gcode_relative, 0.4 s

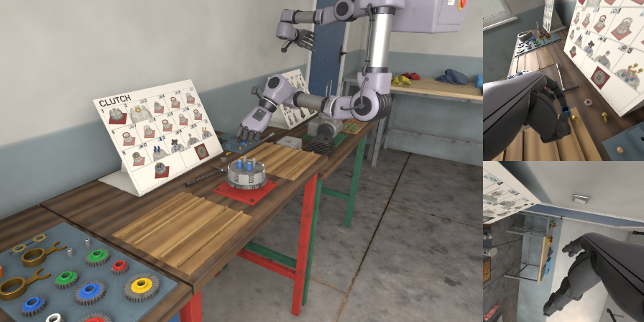R 643 -364 339, -59 -67 -45, 68 -71 16, 96, tips 15 -12 123, 26 105 124, 5 106 125, -16 106 122, -40 102 103. L 357 407 81, 34 1 -94, 23 -97 8, 4, tips 15 -32 108, 22 -57 110, 5 -45 62, -12 -43 56, -28 -40 51. Base. Camera -438 1176 492, 66 -63 -40, -68 -73 2

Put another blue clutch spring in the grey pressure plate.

T2 G91 G1 X0.0 Y0.0 Z0.0 A0.0 B0.0 C0.0 S0.0
M100 (base) -87.5 -29.5 11.1
